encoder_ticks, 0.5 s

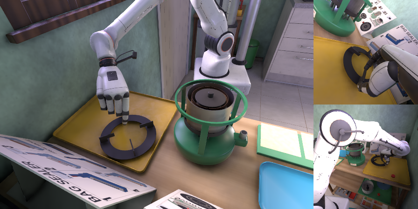R joints 53 28 92 34 72 -135, 554 -381 46, 19 -2 -98, 84 52 15, 28, tips 22 32 177, 22 102 178, 9 62 97, -14 57 87, -30 57 78. Torso joints 395. Base. Camera 1012 -121 527, -73 -19 -65, -19 98 -6
2656,2367,3098,2434,2864,514,28,22,32,177,22,102,178,9,62,97,-14,57,87,-30,57,78,395,0,0,2048

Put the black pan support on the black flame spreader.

2657,2318,3033,2357,2959,574,13,24,55,172,24,79,173,9,62,91,-14,59,80,-30,58,73,395,0,0,2048
